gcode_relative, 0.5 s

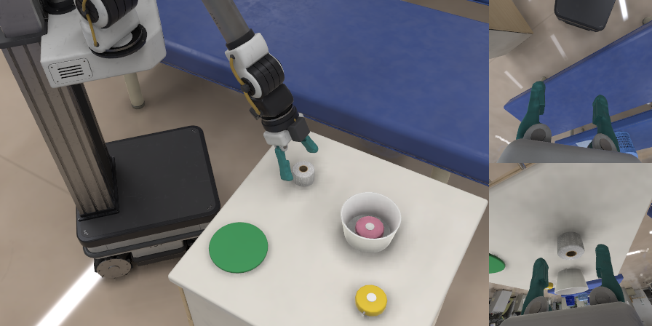R 366 -544 49, 27 -31 -91, 76 65 0, 72. L 402 -22 154, 0 0 -100, 0 100 0, 72. Camera 166 -1261 887, 9 66 -75, 97 -21 -7

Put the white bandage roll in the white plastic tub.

T1 G91 G1 X2.9 Y-3.7 Z-20.9 A0.0 B0.0 C0.0 S72.0
